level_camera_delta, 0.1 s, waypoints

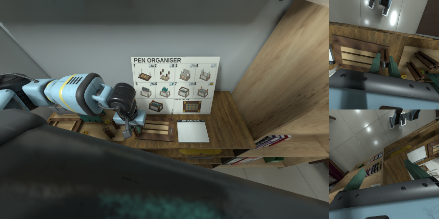R 366 184 57, 0 100 0, -97 0 26, 110. L -130 464 232, -1 100 -1, -100 -1 8, 22. Base. Head 15 53. Camera 543, 0 80 60, 100 0 0

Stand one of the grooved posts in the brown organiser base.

R500500500 L500499499500499499516 B500501500 E497500
